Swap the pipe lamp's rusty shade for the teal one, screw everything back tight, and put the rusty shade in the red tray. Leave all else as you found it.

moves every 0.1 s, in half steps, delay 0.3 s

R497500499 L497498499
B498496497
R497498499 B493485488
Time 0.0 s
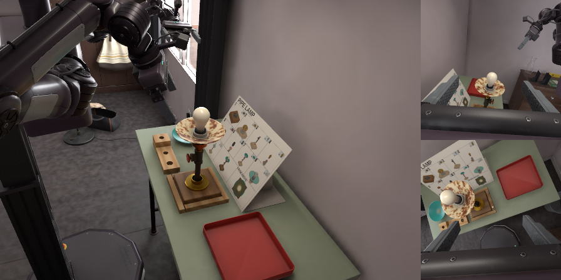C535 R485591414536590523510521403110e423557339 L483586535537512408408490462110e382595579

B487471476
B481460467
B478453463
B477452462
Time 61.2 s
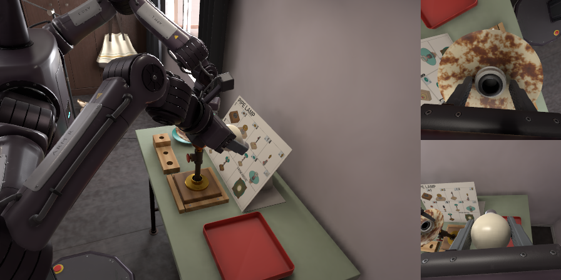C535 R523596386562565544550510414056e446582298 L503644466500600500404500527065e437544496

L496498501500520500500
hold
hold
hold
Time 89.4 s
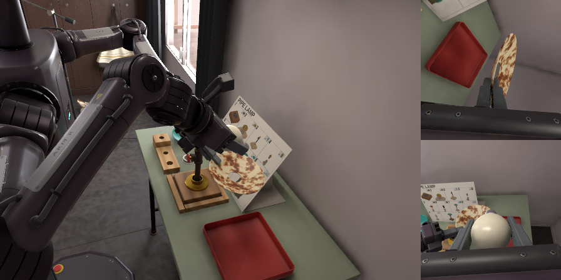C535 R523596386562565544550510414056e446582298 L519646423570559460552419472003e437580520

L521532455503494503500e524522431
L510518478e513512462
hold
hold
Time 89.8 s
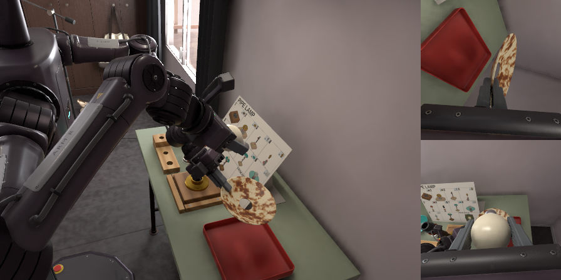C535 R523596386562565544550511414056e446581297 L528657406570564468558423473003e449588496

hold
hold
hold
L498498501
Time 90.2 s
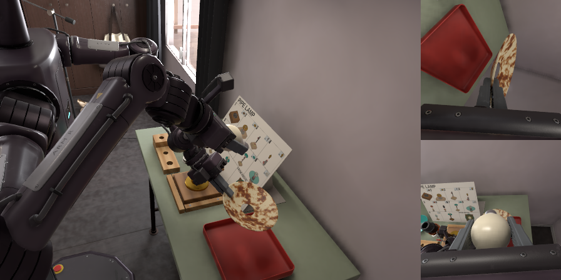C535 R523596386562565544550510414056e446581298 L528658406570564468558423474003e450589495

L498498501
hold
hold
hold
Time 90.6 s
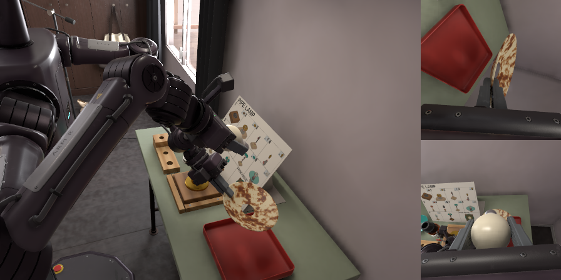C535 R523596386562565544550511414056e446582298 L528659406570564468558423473003e450589495

hold
L501518502
L504542501
L508562497
L509576495
L511584496e502544461
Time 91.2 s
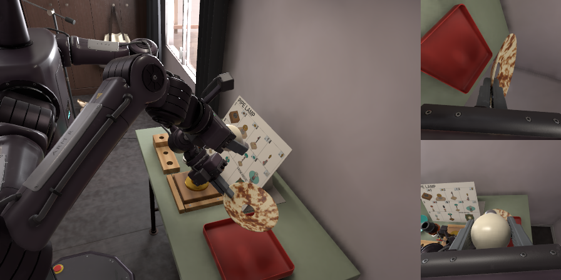C535 R523596386562565544550510414056e446582298 L528660406570564468558423473003e450590495

L509586497e501544458
L508584497
L504582501499498498500
L499568503
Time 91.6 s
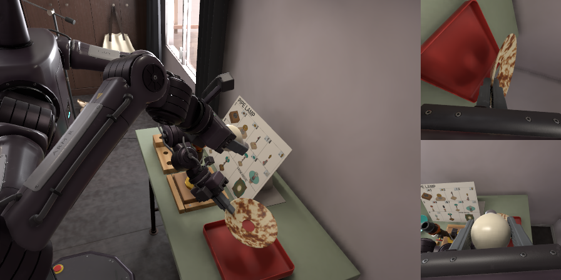C535 R523596386562565544550510414056e446582298 L531678405570564468559423473003e450599489

L496552501
L496536501
L496526501500500500531
L496512501
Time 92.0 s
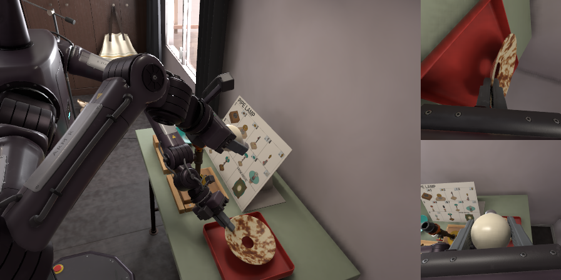C535 R523596386562565544550510414056e446582298 L533696404570564469559423474003e448610481

hold
hold
hold
hold
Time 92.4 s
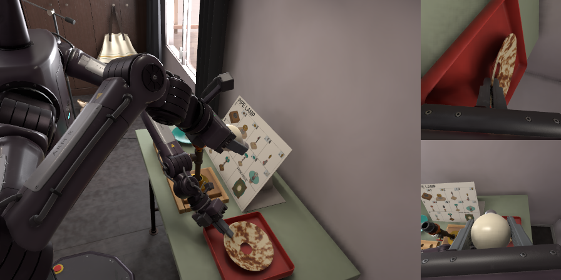C535 R523596386562565544550510414056e446582298 L533702404570564469559423474003e447614478

hold
L498498501
hold
hold
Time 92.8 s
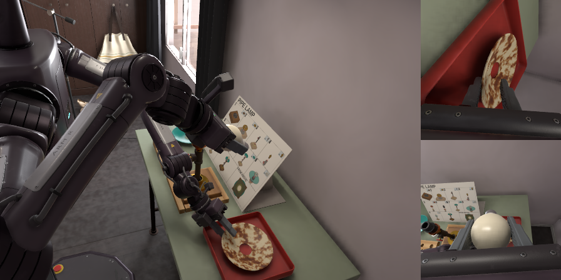C535 R523596386562565544550510414056e446582298 L533702404570564469559423474034e447614478

hold
hold
hold
L497498503
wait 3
L482482508
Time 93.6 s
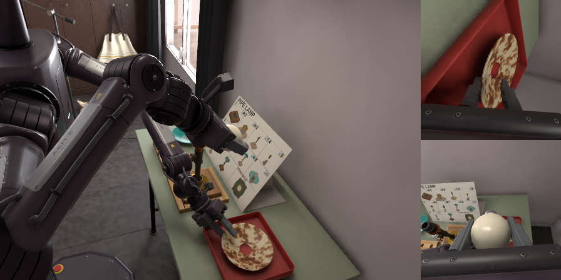C535 R523596386562565544550510414056e446582298 L533702404570564469559423474034e447614478

L463466516
L455458523
L450458521
L437460508
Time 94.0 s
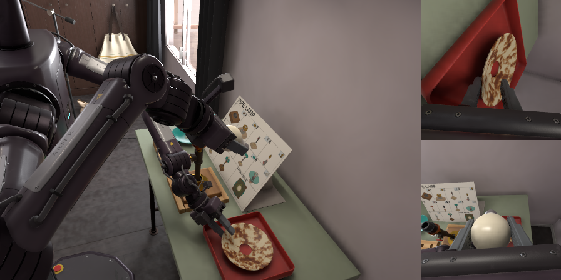C535 R523596386562565544550511414056e446582298 L530700405570564469559423474034e447613480

L423462496
L410470488
L402478490500498500512e495492523
L406484521500494500500
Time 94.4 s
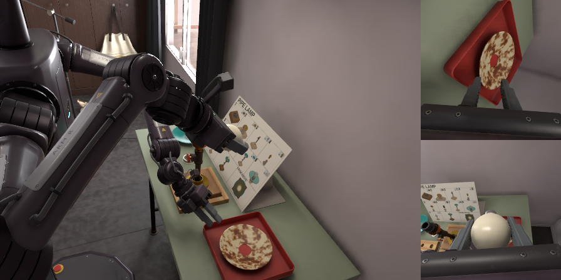C535 R523596386562565544550510414056e446582298 L518691408570564468558423474034e447607493

L417490555500490500500
L430496580500488500500
L442498593500488500500e477470558
L448500597500488500500e479460551
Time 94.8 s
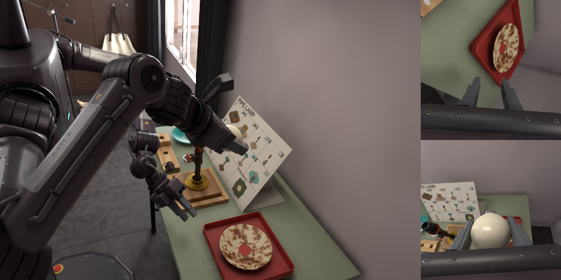C535 R523596386562564545550511414056e446582298 L498686410571564471559423476043e445604501

L450500597500488500500e469472554
L452500596502488499500e450492567
L452500598502488499500e437504571
L453500600499488498500e425510571
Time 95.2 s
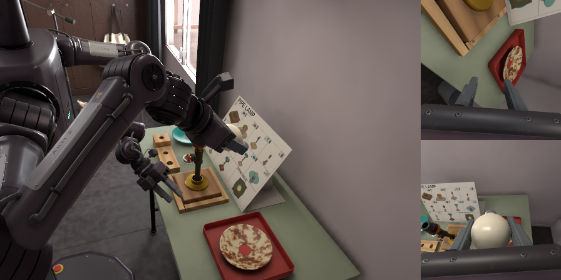C535 R523596386562565544550510414056e446582298 L485686430573564477561423481046e440598514

L457500600499490498500e408514572
L462502601499490498500e391512572
L464502602499490498500e376512564
L467500604499492498500e363500556
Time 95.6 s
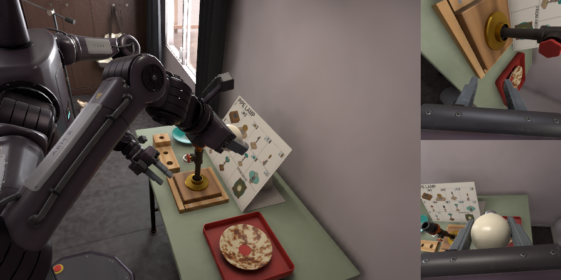C535 R523596386562565544550511414056e446582298 L475686452575564484563423487046e426597529

L469500605499494498500e358490543
L473500604499494498500e363484526
L476500605500494500500e375478512
L478500606502494499500e389476501
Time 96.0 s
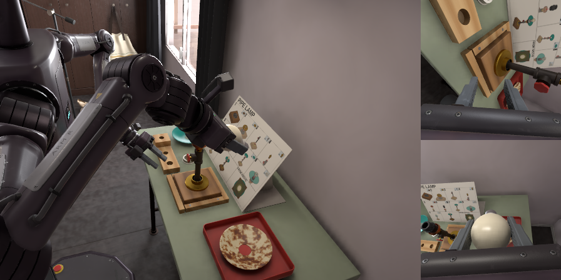C535 R523596386562565545550511414056e446582298 L467686475576564489563423491046e399599543

L483500607500494500500e407478493
L481500607500494500500
L480500606500494500500
L481498603500494500500
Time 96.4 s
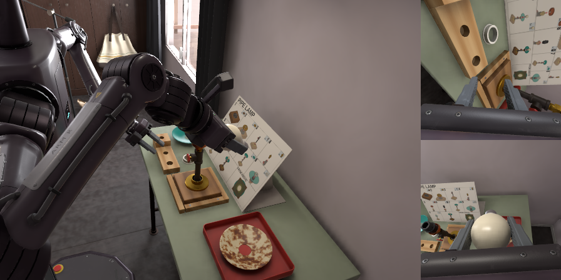C535 R523596386562565544550510414056e446582298 L462686498577563493563423494046e370594546

L482498605500494500500
L482500605500496500500
L481500603499496498500
L482500605499494498500
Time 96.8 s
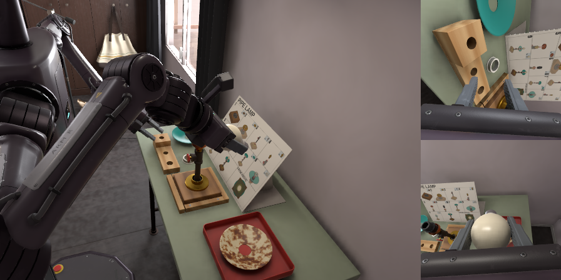C535 R523596386562565544550510414056e446582298 L458686522577563496563423497046e356588544

L485504602502494499500
L509520590502494499500
L533534573500496500500
L543538541
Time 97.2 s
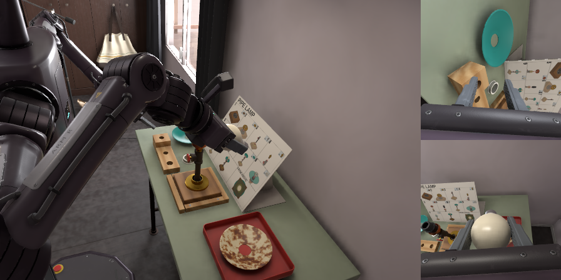C535 R523596386562565544550510414056e446582298 L454687546578563499563422499046e351585542

L542534513
L523520501
L505504496
hold
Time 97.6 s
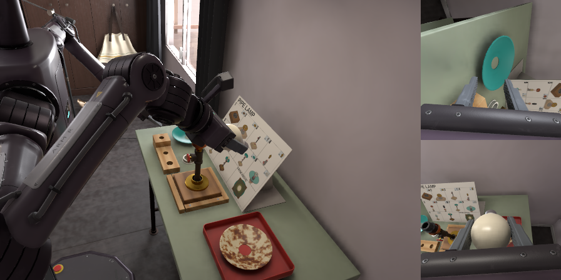C535 R523596386562565544550510414056e446582298 L461694559578563500563422501046e360590545

hold
hold
hold
hold
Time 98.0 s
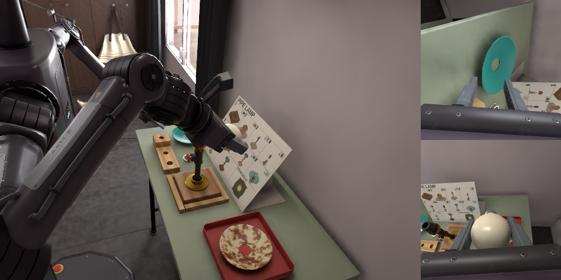C535 R522596386562564544550510414056e446582298 L463696559578563501563422501046e364592546

L499498498
hold
hold
L499500498
hold
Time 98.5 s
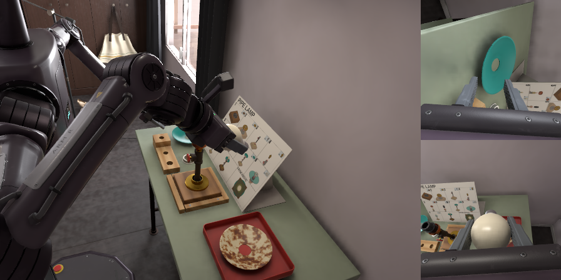C535 R523596386562565544550510414056e446582298 L463696559578563501563422501046e364592546

L508506497
L522518495
L532526494
L535528497e547524501
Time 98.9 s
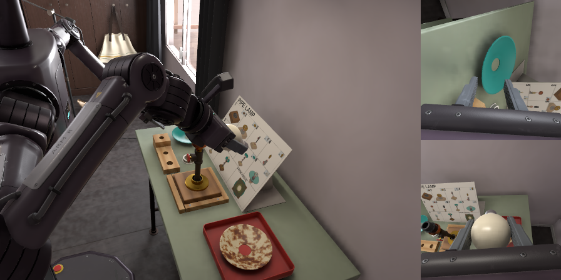C535 R523596386562565544550510414056e446582298 L464696559578563501563422501046e364592546

L534526499e546522500
L534522499502498499500e546522498
L523518499500498500460
L514502498500500500460
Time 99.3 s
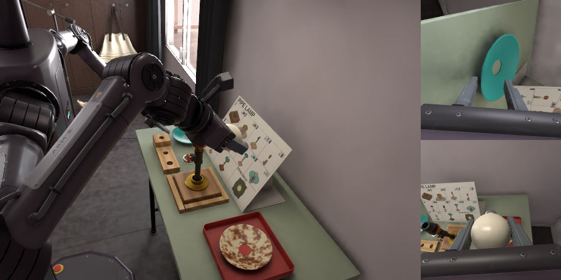C535 R523596386562565544550510414056e446582298 L471702558578563500563422501046e372597546

L508492497500500500460
L510486499502500499460
L506486500
L502486499500500500500
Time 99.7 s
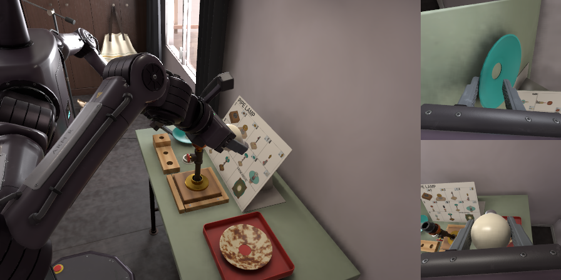C535 R523596386562565544550510414056e446582298 L476705558578563501563422501033e378600546

L498490501
L500492500
hold
hold
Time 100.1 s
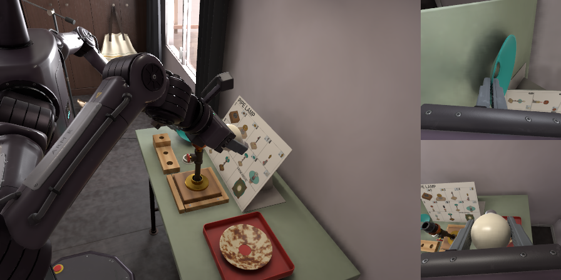C535 R523596386562565544550510414056e446582298 L477703558578563501563422501003e378599546

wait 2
L492472496
L485444494
L484418484499504498500
L482406466499508498500
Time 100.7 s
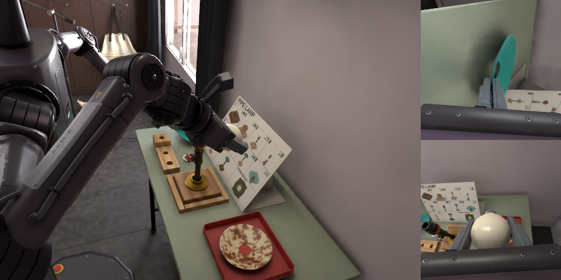C535 R523596386562565544550510414056e446582298 L477702559577563501563423501003e378598546

L488404449499510498500
L492410437499512498500
L496412430499514498500
L496412430499514498500
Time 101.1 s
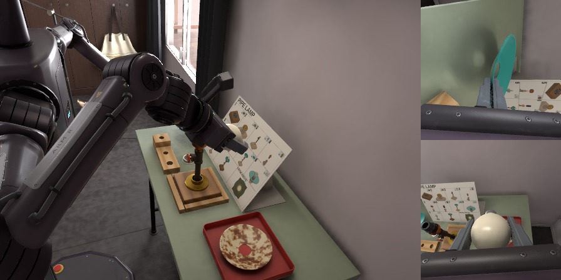C535 R522596386562565544550510414056e446582298 L474686555577563499563423499003e365590546

L494412430499514498500
L491412429499514496500
L493412429499514496500
L494412430499514496500e476500491
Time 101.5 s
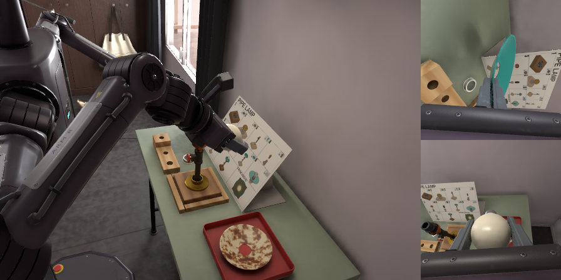C535 R523596386562565544550510414056e446582298 L473667540577563492563422493003e353585543

L494412430497514497500e482506491
L496412430499514496500
L501418426499516496500
L507424420499520496500
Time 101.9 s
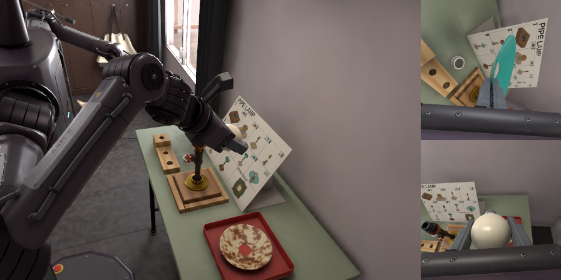C535 R522596386562565544550510414056e446582298 L471648525577562484561422487003e345583540

L520436413499524498500
L533450409499526498500
L548468408499528498500
L557484410499530498500
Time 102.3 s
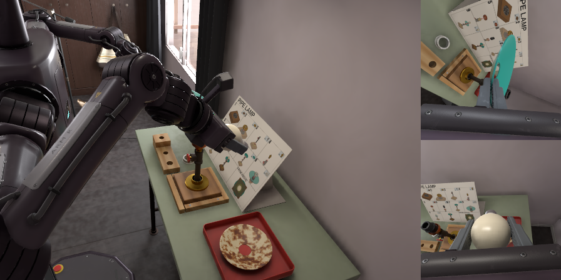C535 R522596386562565544550510414056e446582298 L472630509575561473557420480003e345584540

L559494411497532499500e615494517
L555502419497530497500e606494507
L537522446499518496500e570498502
L517536473499508496500e537508496
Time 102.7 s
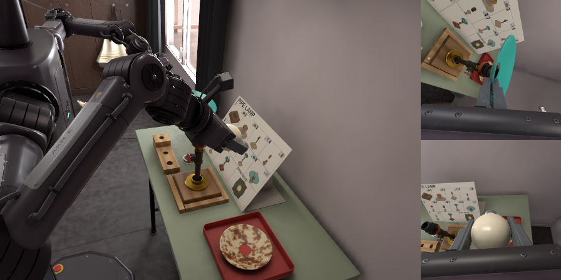C535 R523596386562565544550510414056e446582298 L482623488567561458551421468003e366583547

L502524493
L496508501
hold
hold
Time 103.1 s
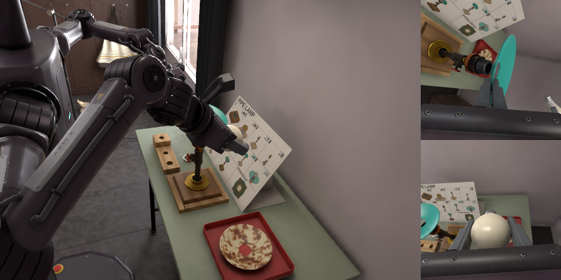C535 R523596386562565544550511414056e446582298 L492628475560560447545420461003e382583547

L498498501
hold
L496496501
L494496502
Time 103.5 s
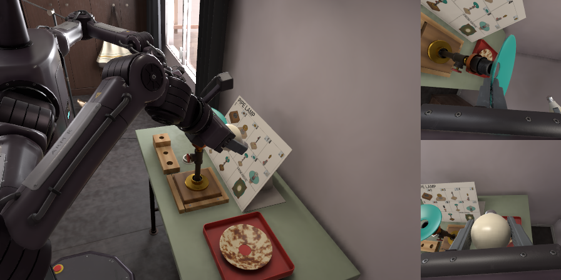C535 R523596386562565544550510414056e446582298 L492629476561559447545419461003e382583547

hold
hold
hold
L500508500497502499500
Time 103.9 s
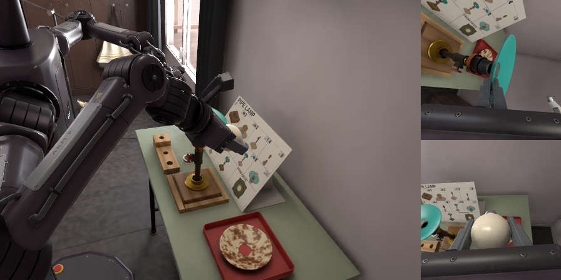C535 R523596386562565544550510414056e446582298 L491629476561559447545419461003e382583547

L501516497
L499514498
L497506499
L494502502
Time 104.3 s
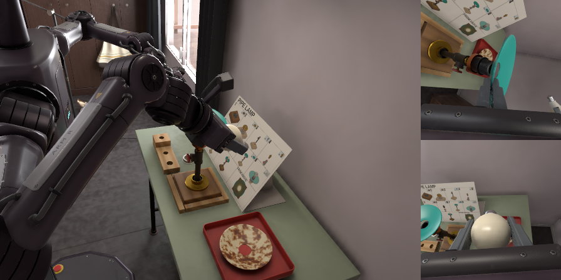C535 R523596386562565544550510414056e446582298 L492631476560559446544419461003e382584547

L489500506
L490498508
L492498507
L493504504497500497500
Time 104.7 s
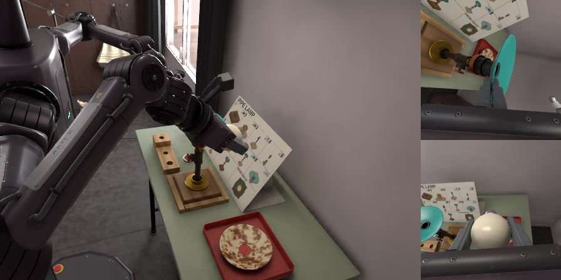C535 R523596386562565544550510414056e446582298 L492632476560559446544419461003e382584547

L493510504494500496500
L494516502491500492500
L496520501491500490500
L496520501491500490500
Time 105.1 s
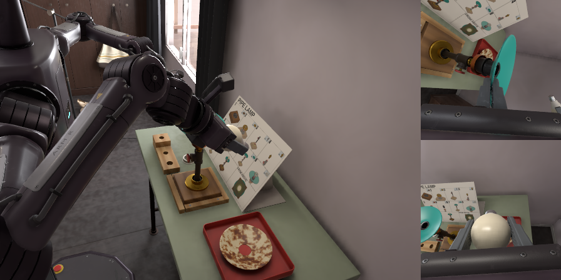C535 R523596386562565544550511414056e446582298 L491633477561557445543418463003e380585548

L497520499491500490500
L497520499492500490500
L496518501493500492500
L496512501494500494500
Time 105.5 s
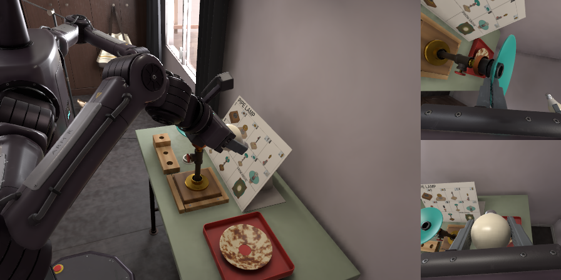C535 R523596386562565544550510414056e446582298 L490638477565549442538413469003e377587547

L496508501496500495500
L496504501
hold
hold
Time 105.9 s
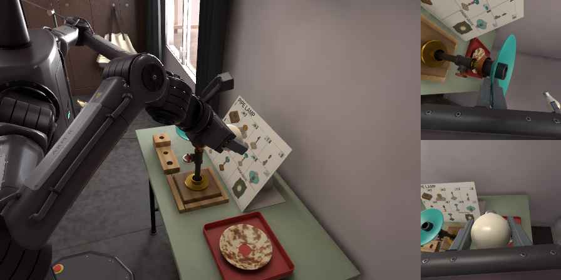C535 R523596386562565544550510414056e446582298 L490642477567543440533410472003e376589547

L499498498500500500523
hold
hold
hold
hold
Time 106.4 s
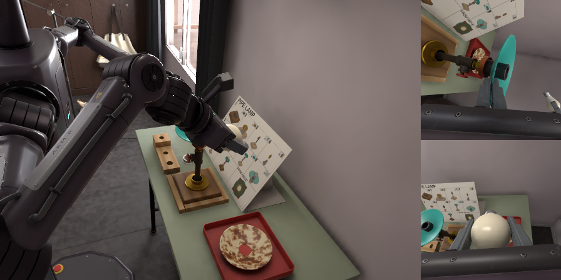C535 R523596386562565544550510414056e446582298 L490642477567543440533410472003e376590547

hold
L495498504
L482490514
L466480526
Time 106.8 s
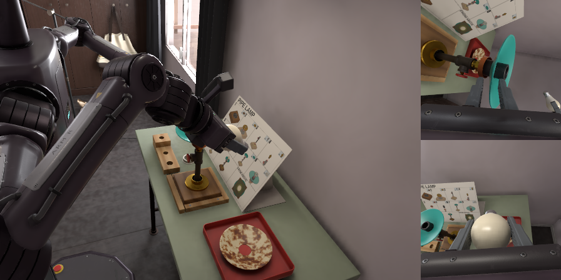C535 R523596386562565544550510414056e446582298 L490642477567543439533410473026e376590547

L456474538
L449476544500500500540
L450494552504500505540
L459514556511500513540
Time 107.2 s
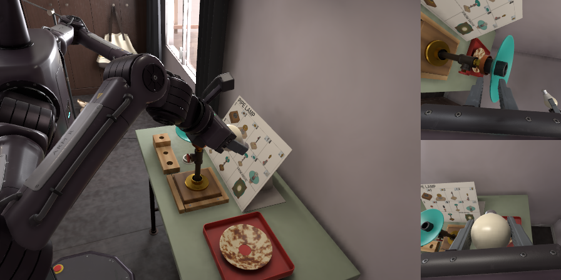C535 R523596386562565544550510414056e446582298 L486640481567543440533410473026e371588547

L482536546515500520540
L505550534519498525540
L518556523522498529527
L521558520522498529500
